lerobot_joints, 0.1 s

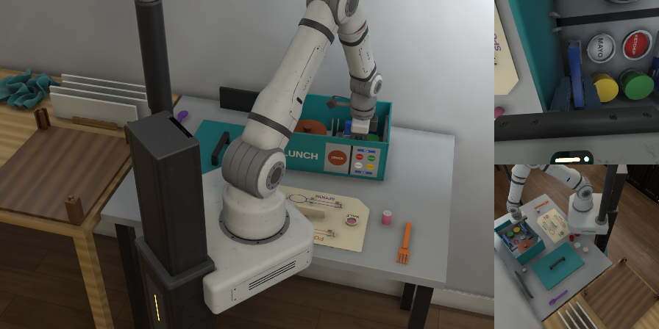R joints -19 40 112 0 28 -116, 527 160 82, 0 0 -100, 72 70 0, 18. Torso joints 562. Base. Camera -532 -896 1177, 43 66 -62, 84 -55 -1
{"j1.pos": -18.8, "j2.pos": 40.0, "j3.pos": 112.0, "j4.pos": 0.4, "j5.pos": 28.0, "j6.pos": -115.6, "grip.pos": 16, "t1.pos": 562.2, "forward.pos": 0.0, "left.pos": 0.0, "turn_left.pos": 0.0}

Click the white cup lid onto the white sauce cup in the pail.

{"j1.pos": -18.8, "j2.pos": 35.5, "j3.pos": 112.0, "j4.pos": 0.3, "j5.pos": 32.5, "j6.pos": -115.5, "grip.pos": 16, "t1.pos": 562.2, "forward.pos": 0.2, "left.pos": 0.0, "turn_left.pos": 0.0}
